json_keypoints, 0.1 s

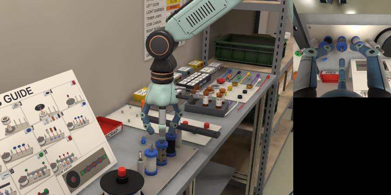R 366 92 111, -1 0 -100, 48 88 0, 47, tips 0 -31 147, 27 16 147, -27 15 147. Base. Camera -57 858 543, 49 -80 -35, -85 -52 0
{"arm": {"points": [367.1, 91.9, 230.9, 350.5, 63.3, 110.9, 382.5, 121.7, 111.0], "thumb": [0.0, -31.2, 146.9], "index": [27.4, 15.7, 146.8], "middle": [-27.1, 15.2, 147.0]}, "base": [0.0, 0.0, 0.000]}

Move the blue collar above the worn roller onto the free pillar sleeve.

{"arm": {"points": [366.4, 91.2, 220.9, 349.5, 62.7, 100.9, 382.0, 120.8, 101.0], "thumb": [0.0, -30.6, 147.2], "index": [27.2, 15.8, 146.8], "middle": [-27.1, 15.1, 147.0]}, "base": [0.0, -0.2, 0.000]}
